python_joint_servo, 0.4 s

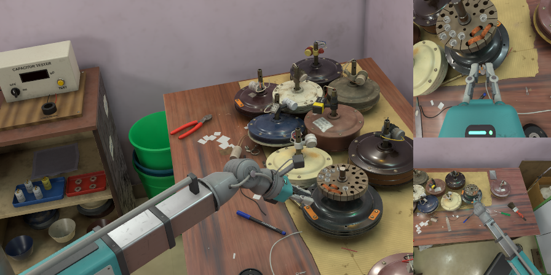R joints -76 96 100 -29 -45 -134, 316 772 884, 51 60 -62, 70 -70 -10, 11. Torso joints 506. Camera 820 -99 1811, -55 60 -58, 79 60 -13
arm.servo_j([-1.322, 0.096, 0.100, -0.508, -0.792, -2.343])
arm.gripper.move(0.011)
torso.move(0.506)

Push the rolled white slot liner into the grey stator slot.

arm.servo_j([-1.265, 0.096, 0.100, -0.738, -0.473, -2.322])
arm.gripper.move(0.000)
